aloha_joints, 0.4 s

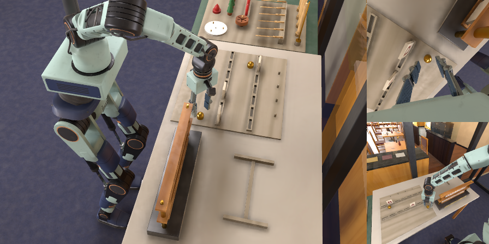R joints 45 51 56 124 -66 45 -82, 421 9 62, 0 0 -100, -67 -74 0, 50. Torso joints 415. Base. Camera 565 -934 1145, -14 62 -77, 98 22 0
[0.789, 0.888, 0.978, 2.164, -1.151, 0.780, -1.431, 0.36, 0.415, 0.000, 0.000, 0.000]

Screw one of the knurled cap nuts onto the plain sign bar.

[0.739, 0.937, 0.900, 2.155, -1.230, 0.732, -1.378, 0.36, 0.415, 0.000, 0.000, 0.000]
